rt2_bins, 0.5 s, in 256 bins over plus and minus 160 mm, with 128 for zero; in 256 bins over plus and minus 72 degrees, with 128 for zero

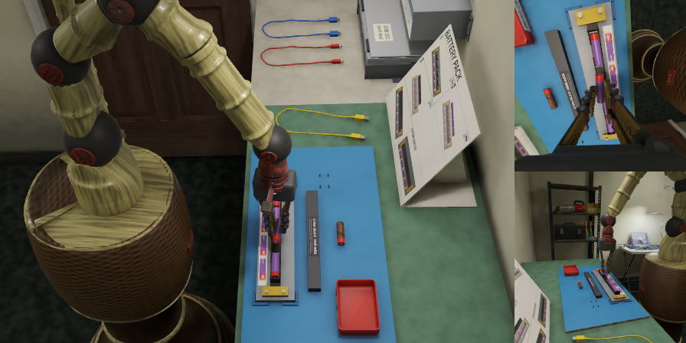R 435 -31 89, 0 1 -100, -100 7 0, 16. Camera 557 -970 1320, -11 67 -74, 99 10 -6

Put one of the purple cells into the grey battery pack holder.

0 125 122 123 129 128 138 255
